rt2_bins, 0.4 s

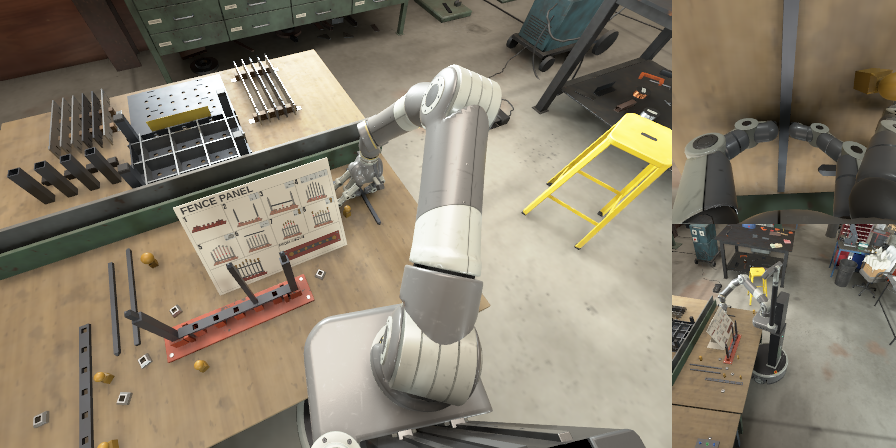R 663 -68 3, -1 5 -100, -21 98 5, 12, tips 0 -19 157, 30 125 157, 0 16 160, -30 125 157. Base. Head -10 58. Camera 7 144 888, 52 -9 -85, -17 -98 0

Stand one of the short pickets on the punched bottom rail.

0 128 128 128 128 128 128 249 128 131 126 128 126 129 128 122 124 128 126 130 128 128 128 128 128
